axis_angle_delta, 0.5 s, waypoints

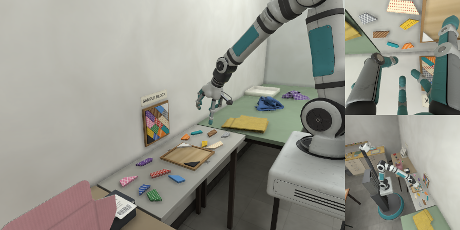R 573 -194 210, 50 -19 -85, 80 48 36, 43, tips 0 -29 147, 110 -36 132, 17 24 147, -17 24 147, -110 -36 132. Base. Camera 48 778 542, 57 -76 -32, -81 -59 -4

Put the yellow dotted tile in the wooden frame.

position: 0.0 0.4 -13.5; rotation: 0.32 0.95 0.05 18.7; gripper: 4.4; thumb: 0.0 0.0 0.0; index: 0.3 -0.1 -0.4; middle: 0.0 0.0 0.0; ring: 0.0 0.0 0.0; little: -0.3 -0.1 -0.4
base: 0.0 0.0 0.0
